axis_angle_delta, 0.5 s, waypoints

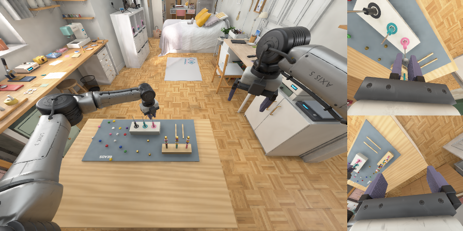R 624 -13 431, 0 0 -100, 0 -100 0, 94. L 555 406 169, 0 0 -100, 93 -37 0, 17. Base. Camera 227 41 701, 56 35 -75, 53 -85 0

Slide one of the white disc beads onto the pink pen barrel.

left position: -0.1 0.0 -5.3; rotation: 0.11 -0.50 -0.86 0.1; gripper: 2.8
base: 0.0 0.0 0.0
